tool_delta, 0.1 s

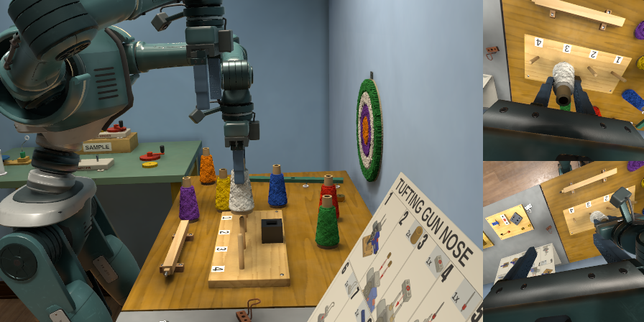R -61 118 894, 0 100 0, 12 0 99, 110. L -18 305 1037, 0 100 0, 6 0 100, 39. Base. Camera 494, -1 26 97, 100 5 0

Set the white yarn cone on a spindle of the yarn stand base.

L500501502500500500497 B500500500
